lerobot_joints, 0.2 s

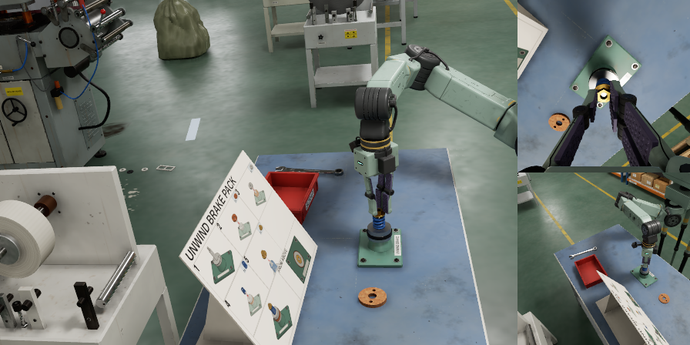R joints 30 114 -76 110 -63 94 130, 598 218 120, 0 0 -100, -73 -69 -1, 17. Torso joints 576. Base. Camera 452 1423 830, 29 -85 -44, -96 -26 -13
{"j1.pos": 30.3, "j2.pos": 113.5, "j3.pos": -76.3, "j4.pos": 110.1, "j5.pos": -63.4, "j6.pos": 93.6, "j7.pos": 130.3, "grip.pos": 14, "t1.pos": 576.5, "forward.pos": 0.0, "left.pos": 0.0, "turn_left.pos": 0.0}

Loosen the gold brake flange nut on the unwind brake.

{"j1.pos": 30.2, "j2.pos": 113.4, "j3.pos": -76.3, "j4.pos": 109.9, "j5.pos": -63.3, "j6.pos": 93.9, "j7.pos": 129.5, "grip.pos": 9, "t1.pos": 576.5, "forward.pos": -0.1, "left.pos": 0.0, "turn_left.pos": 0.0}
